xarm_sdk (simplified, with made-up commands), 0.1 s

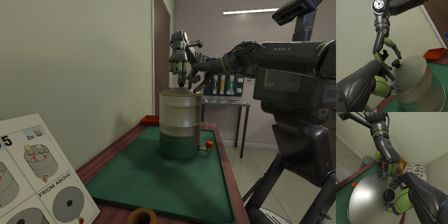R 514 -134 344, 1 0 -100, 34 94 0, 47, tips 15 16 125, 24 78 125, 6 78 126, -10 41 66, -21 40 59. L 491 -63 316, 32 -39 -86, -56 66 -51, 4, tips 15 -33 125, 16 -60 125, 6 -44 75, -10 -40 66, -22 -39 60. Base. Camera 766 503 359, -28 -93 -23, -96 28 1
right.set_servo_cartesian([514.0, -134.5, 344.1, 179.8, 0.4, 160.1])
right.set_gripper_position(416)
right.move_thumb(14.6, 15.7, 124.7)
right.move_index(23.9, 77.6, 125.1)
right.move_middle(6.1, 77.8, 125.5)
right.move_ring(-9.7, 40.7, 65.8)
right.move_little(-21.1, 39.5, 59.2)
left.set_servo_cartesian([491.0, -62.5, 315.6, -149.6, -0.2, -140.1])
left.set_gripper_position(35)
left.move_thumb(14.7, -33.0, 124.7)
left.move_index(15.5, -60.1, 125.4)
left.move_middle(6.4, -43.8, 74.6)
left.move_ring(-9.7, -40.1, 65.8)
left.move_little(-21.6, -39.0, 59.9)
base.move(0.0, 0.0, 0.0)

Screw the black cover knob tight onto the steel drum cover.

right.set_servo_cartesian([513.4, -134.5, 344.0, 180.0, 0.3, 159.7])
right.set_gripper_position(238)
right.move_thumb(14.6, 25.0, 124.7)
right.move_index(23.9, 69.6, 126.1)
right.move_middle(6.1, 68.9, 125.5)
right.move_ring(-9.7, 40.8, 65.5)
right.move_little(-21.7, 39.6, 58.7)
left.set_servo_cartesian([491.7, -62.5, 313.0, -149.8, -0.2, -140.0])
left.set_gripper_position(74)
left.move_thumb(14.1, -29.3, 125.3)
left.move_index(15.2, -60.5, 125.5)
left.move_middle(6.4, -43.6, 74.2)
left.move_ring(-9.8, -40.1, 65.9)
left.move_little(-21.5, -39.0, 60.0)
base.move(0.0, -0.1, 0.0)
